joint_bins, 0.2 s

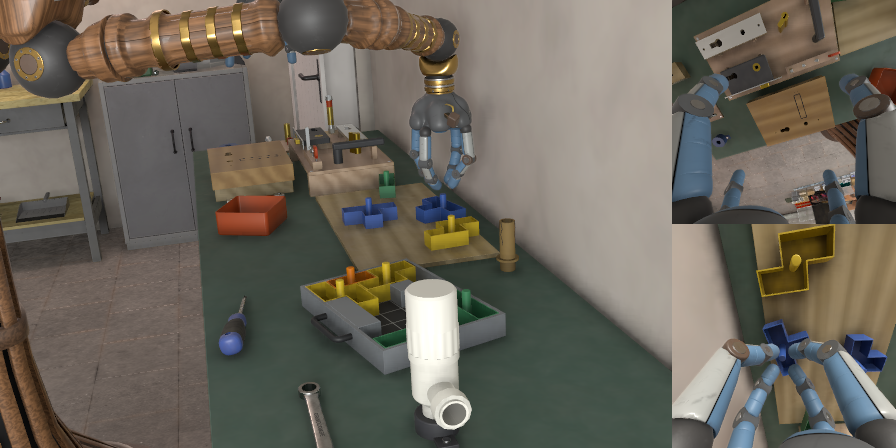R joints 51 96 -104 78 99 -78 -80, 780 -422 96, 0 1 -100, -27 96 1, 26, tips 0 -23 179, 23 0 179, 0 23 179, -23 0 179. L joints 36 105 -84 85 105 -97 141, 747 170 325, 0 0 -100, 0 -100 0, 195, tips 0 110 179, 110 0 179, 0 -110 179, -110 0 179. Torso joints 309. Base. Camera -315 -1627 551, 53 78 -31, 81 -58 -8

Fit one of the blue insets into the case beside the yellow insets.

123 126 128 124 126 128 128 34 128 128 128 128 128 128 128 128 128 128 128 128 128 128 128 128 128 128 128 255 128 128 128 128 128 128 128 128 128 128 128 128 128 128 128 128
